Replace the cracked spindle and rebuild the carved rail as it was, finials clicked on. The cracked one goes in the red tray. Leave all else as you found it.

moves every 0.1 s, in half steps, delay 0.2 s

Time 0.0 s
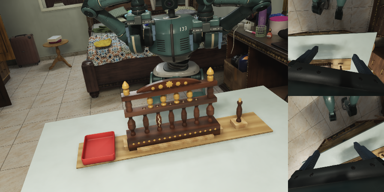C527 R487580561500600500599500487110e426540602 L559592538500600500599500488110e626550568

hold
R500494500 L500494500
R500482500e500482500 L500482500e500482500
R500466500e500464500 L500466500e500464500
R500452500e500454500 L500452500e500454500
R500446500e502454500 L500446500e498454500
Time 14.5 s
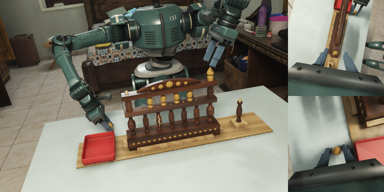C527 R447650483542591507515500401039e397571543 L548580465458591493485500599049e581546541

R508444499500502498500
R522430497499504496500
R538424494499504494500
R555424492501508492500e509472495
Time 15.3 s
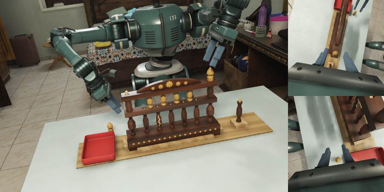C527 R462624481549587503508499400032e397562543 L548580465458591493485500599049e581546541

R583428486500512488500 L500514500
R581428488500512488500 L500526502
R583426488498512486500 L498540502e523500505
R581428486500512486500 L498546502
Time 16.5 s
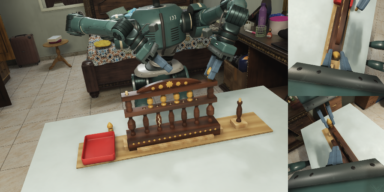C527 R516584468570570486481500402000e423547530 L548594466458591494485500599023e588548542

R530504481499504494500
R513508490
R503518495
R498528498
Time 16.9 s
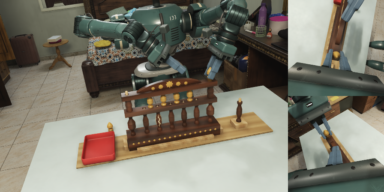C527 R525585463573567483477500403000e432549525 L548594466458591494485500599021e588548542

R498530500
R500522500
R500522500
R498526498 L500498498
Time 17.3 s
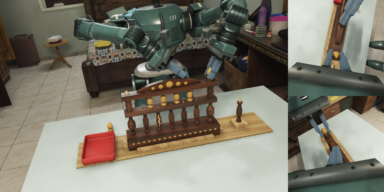C527 R525589462573566482477499403000e431551525 L548594466458591494485500599021e588548542

R496528501 L500494498
R494532501 L500486498
R494536501 L500478498
L500468498
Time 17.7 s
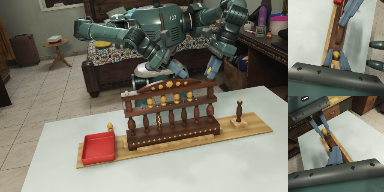C527 R526589462574564482477499403000e431552525 L548594466458591494485500599021e588548542

R494536499 L498482498
L499488496
L499492496
hold
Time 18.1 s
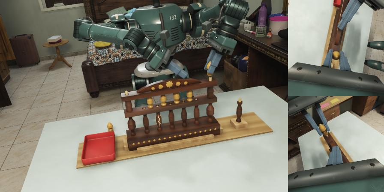C527 R526589462575564481477499403000e431552525 L548588466458591493485500599021e587547542

L499502496
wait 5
L499504494
hold
L499504494
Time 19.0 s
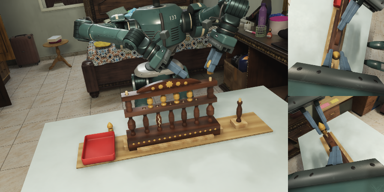C527 R526589462575564481477499403000e431553525 L548587466458591493485500599021e586547542

hold
hold
R494522499 L505502507
R494508499 L511500521
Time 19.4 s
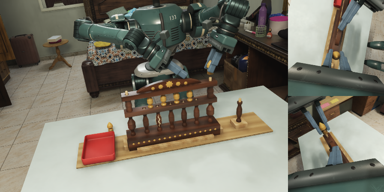C527 R526589462575564481477499403000e431553525 L548587466458591493485500599021e585547542

R496492499 L524494541500500498500
R498480500501500506540 L535492561
R497480507496498501540 L545498574e586466562
R494490513491494497540e483492509 L550512575
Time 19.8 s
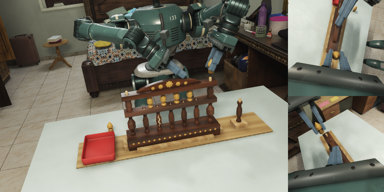C527 R525589462573566483477500403000e431551525 L550587471459591494485500599021e593544546

R487498520483488494537 L550538563
R482500529474482492500 L551562547
R479500534470480488500 L551582531
R479500534470482488500 L550594523
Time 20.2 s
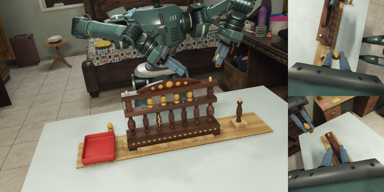C527 R523586465575564481481493402029e428550527 L560590486458591493485501599021e611539559

R481502533468482487500 L552598521e537536519
R481504533468484487500 L551596519e533534517
R478510528468486487500 L551596519e535550515
R479514523468488487500 L551596519e535560517
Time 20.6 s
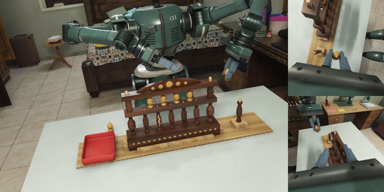C527 R519586472583552479494472404048e415556531 L571609492458591494485500599021e621547564

R480526515466492487500 L551596519498500500500e528554514
R481532507464496487500 L549594519
R480540501464498489500 L541586516
R479546497464502491500 L532576511
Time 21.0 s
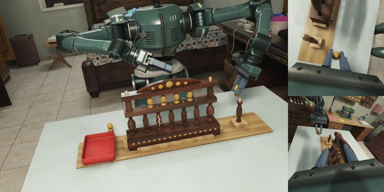C527 R515589477589538475498449414048e405566535 L582630496458591494485500599021e628558567

R479550495465508493500 L521558505
R479550493465512495500 L510542502
R479548493467516499500 L502526502
R479548493468518503500 L500516500500500500518
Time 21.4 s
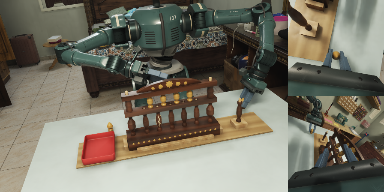C527 R510599477591524465493428431048e400580540 L589646499458590493485500599021e630566568

R481546493469520507500
R481546493471522508500 L500504500
R479542493473524510500
R479544493474524514500
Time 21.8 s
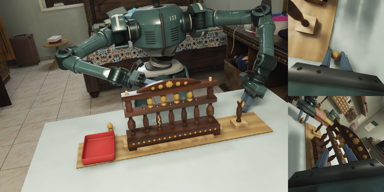C527 R506609476585515449487413452048e397586543 L590650499458591493485500599031e630568568

R478542491474524516500 L500492498
R481540493476524516500 L499478496
R481538493476524518500 L497458496500500502500
R483538492476524518500 L493440493499500504500
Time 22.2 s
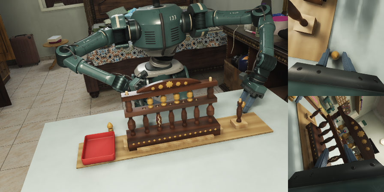C527 R501618474573510433489404473048e399583541 L590650499458591493485500599039e630568568

R486532490480522517500 L482430485498500512500e498476502
R492528489484518515500 L470424472497500521500
R498518488489510510500 L460424461496500529500
R502508490497504505500 L453428454495500537519
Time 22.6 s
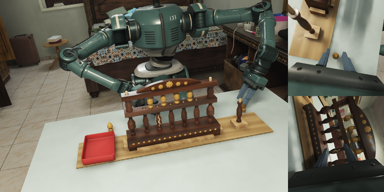C527 R498626473560506420498400491048e403586538 L588638497454588492485501599039e631564569

R503502493 L450430451496500539500
L448432449494502539500
L446438447494502539500
L445450445494500539500
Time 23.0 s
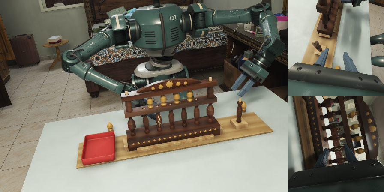C527 R498628471555505417503400496048e405588536 L578622488434574490485500599052e628565565

L441470444494498539500
L437488445495500537500
L434504449497500531500
L433514457495498523500
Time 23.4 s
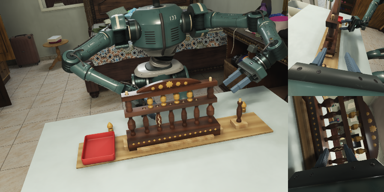C527 R498628471555505417503400495048e406588536 L566611476415552487485500599058e621572556

L433520470496498515500e457526472
L440520481499500508500
L452516489
L467512493
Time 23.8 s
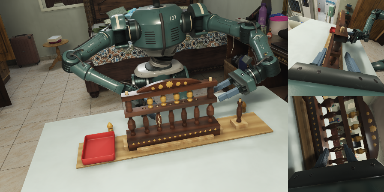C527 R498628471555505417503400495048e405588536 L552614467408535486485500599058e610581548

R500500500 L482508499
hold
hold
hold
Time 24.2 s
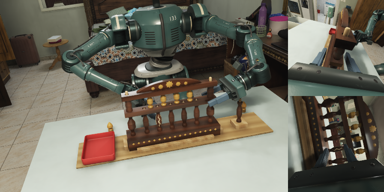C527 R498628471555505417503400495048e405588536 L544616465407534486486500599058e605583545

hold
hold
L500498502
L501496504
hold
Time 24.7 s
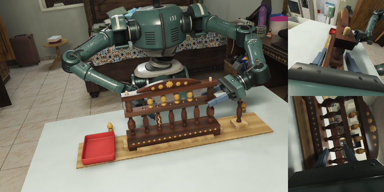C527 R498628471555505417503400495048e405588536 L544616465407534486485500599058e605583545

hold
R502500498 L498500500500500500489
R507500491 L494502499
R513500482 L488506498
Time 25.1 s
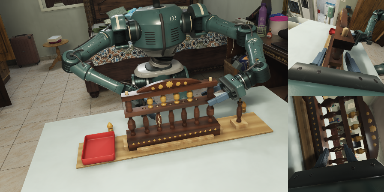C527 R498628471555505417503400495048e405588536 L544616465407534486485500599058e606583546

R520502471 L479510497
R525504464 L475510496
R527504466 L479508495
R524502470 L484508498
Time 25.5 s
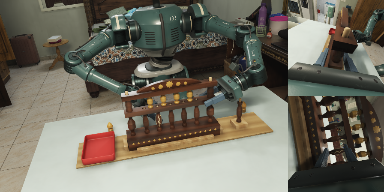C527 R501628466555505417503400496048e408589534 L541617465407534486485500599047e605583545

R511500482 L492504499
hold
R500500500 L500500500
R500500502500500500511 L500500500500500500460
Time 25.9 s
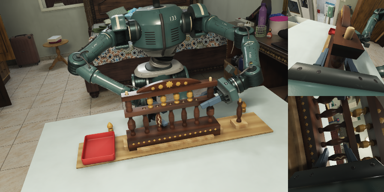C527 R505629460555505417503400495048e414590531 L538618465407534486485500599047e603584544

L500500500500500500460
L500500500500500500460
L500500500500500500464
hold
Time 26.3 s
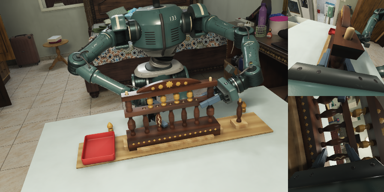C527 R505629461555505417503400495059e414590531 L538618465407534486485500599033e603584544

hold
R500500500500500500512
L500496500
R500502500500500500515 L500492500
R500504500 L500492500
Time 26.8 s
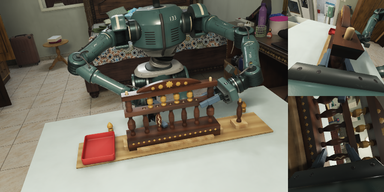C527 R505628461555505417503400496064e414589531 L538618465407534486485500599033e603584544

R500510500500500502511 L502496500
R500506500 L502490500
R500510500502500502506 L502496500
R500508500 L500494500
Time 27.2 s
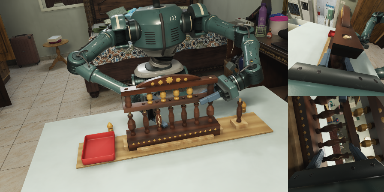C527 R505626461555504417502400497084e413589531 L537614465406531486485500599033e603583544

R500510500 L500496500
hold
L500500500
hold
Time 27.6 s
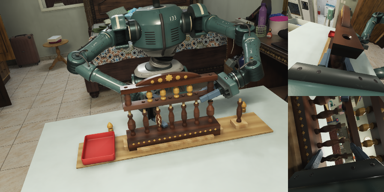C527 R505625461555504417503400497088e413588531 L538613465407533486485500599033e604582544

hold
R500500500 L500490500
R500490500 L500480500
R500474500 L500468500
R500460500 L500460500499500504500
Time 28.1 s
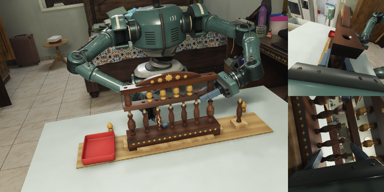C527 R505625461555505417503400496089e413588531 L538612465407534486485500599033e604581544

R500464500 L500462500
R498474500500500500460 L500472500499500504500
R493490509 L500482500
R487504520
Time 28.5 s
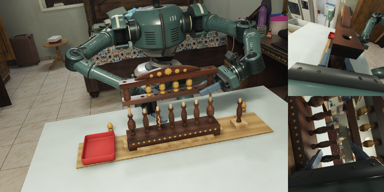C527 R505619461555505417503400496090e411584531 L538606465407534486485500599033e605577545

R477518536 L500494500499500506500
R470524543
R475520538
R484514527503500493500
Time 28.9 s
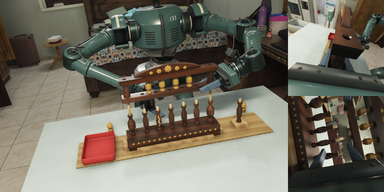C527 R502619465555505417503400496063e408584534 L538604464407534486485500599033e605577545

R492506513525502464500
R497502505546504430500e490520514
R500500500558506413500 L500498500499500506500
R500500500559506410500
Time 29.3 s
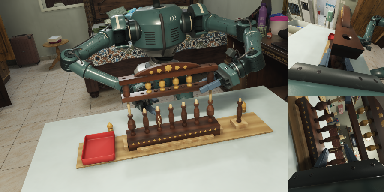C527 R498622471555505417492401488050e403587538 L538603464407534486485500599033e605577545

R498502500559504410500
R500500500558504413500
R500500500558506413500
R500500500554506417485e500526512
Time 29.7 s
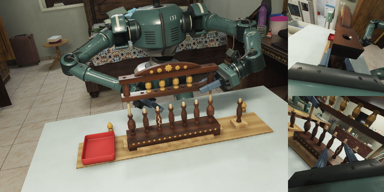C527 R498623471555505417435439453050e402594541 L538604464406533486485500599033e605577545

R500502498535506448500
R499506494511510482500
R497512490502518500500
R494518485503526504500
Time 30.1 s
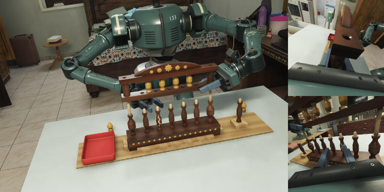C527 R498623471554505416416501446037e401599544 L538604464407533486485500599033e605577545

R495520482503528504500
R493520483503528504500
R494514487501522504500
R497510492500514502500
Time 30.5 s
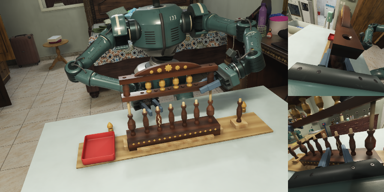C527 R497626468540507408408501460035e407603541 L538604464407533486485500599033e605577545

hold
R500502500500502500500
hold
hold
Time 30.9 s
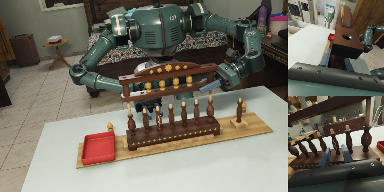C527 R496629466529508405404500471035e411605539 L538604464407533486485500599033e605577545

R501498496 L500496500499500506500
R504500489 L500496500499500508500
R507500479 L500498500498500510500
R510500470 L500500500498500510500
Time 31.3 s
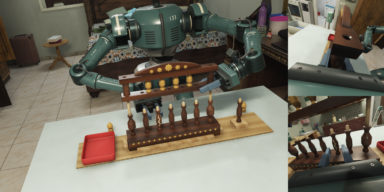C527 R497628465528508404404500471035e411605539 L538603464406532486485500599033e605577545

R511500466 L500506500
R511502468502498500500 L498514500501500504500
R509502476 L498524500500500500500
R506502485 L498532500501500496500
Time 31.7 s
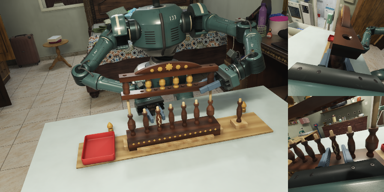C527 R499629459529508405404500471035e414606537 L537604464406530485485501599033e605578545

L498532500503500493500
hold
R500502498500500500465
hold
hold
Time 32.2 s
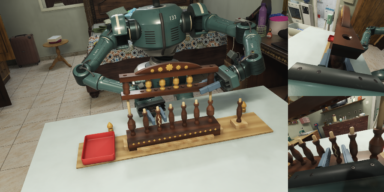C527 R500629456529509405404500471035e416605535 L537604464405529485485501599033e605579545

hold
hold
hold
hold
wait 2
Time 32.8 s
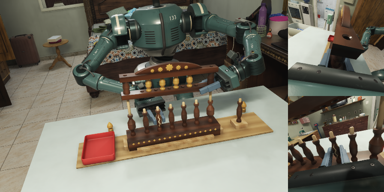C527 R499629456529509405404500471021e416605535 L537604464405529485485501599033e605580545

R502496498
R502492498
R502484498
R501480496
R502478498
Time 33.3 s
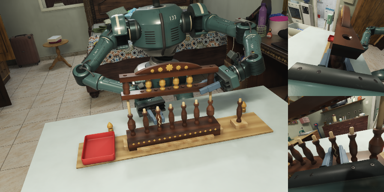C527 R499629456529509405404500471020e416605535 L537604464405529485485501599033e605580545

hold
hold
hold
R500484498
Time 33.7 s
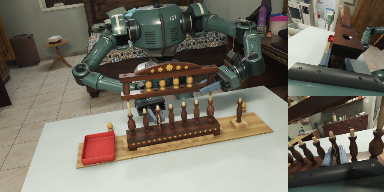C527 R500628456529510405404500471020e416604535 L537605464405529485485501599033e605580545

R500474498
R500472498
R500486500
R498510500
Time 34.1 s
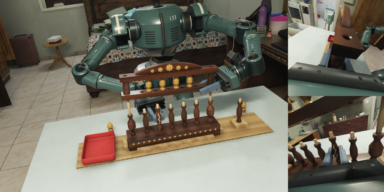C527 R500624456529509405404500471020e415603535 L537605464405529485485501599033e605580545

R500510498
hold
hold
R497504507
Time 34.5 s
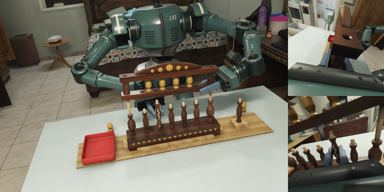C527 R499622456529508405404500471020e415602535 L537605464405529485485501599033e605580545

R494502517
R489502532504502499500 L498526500
R484504543508504497500e479494511 L498524500
R475506546513510494500e475490512 L498522500
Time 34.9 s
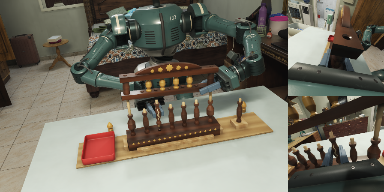C527 R499622458529508405404500471020e414603535 L537605464405529485485501599033e605580545

R464506546521514491500 L500518500503500493500
R457508539527518488500 L500514500
R452510529528520488500 L500510502501500496500
R448512516530520487500 L500506502
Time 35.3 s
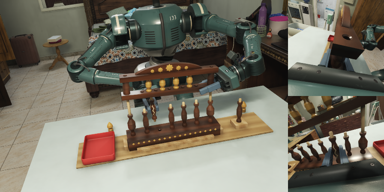C527 R494622468524517404403507477020e409601538 L537605464405529485485501599033e605580545

R444512506530520487500 L502504502
R441512499530520487500 L502502502
R441512497530520485500
R443510494530520485500
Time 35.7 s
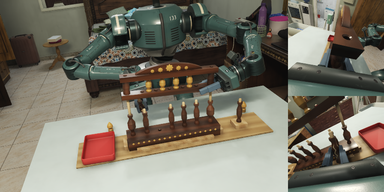C527 R483625472512536407402520495020e403598541 L537605464405529486485500599033e605580545

R441512495530522487500
R441512495530520487500
R441512495530520487500
R444512492530520487500
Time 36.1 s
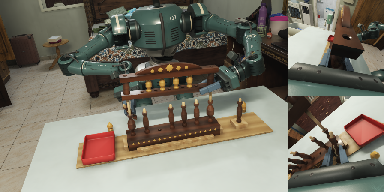C527 R470627471503555417406529515020e398594545 L537605464405529486485500599033e605580545

R448514488530520487500
R454514479530520487500
R461514471530522487500
R467516467530522485500
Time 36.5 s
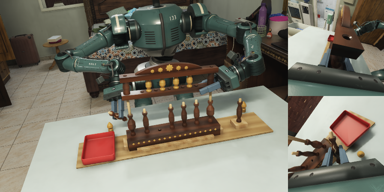C527 R458630469498572431412532536020e395590547 L537605464405529486485500599033e605580545

R468516464530520485500
R468516462530520487500
R468516462530520487500
R470514460528520488500
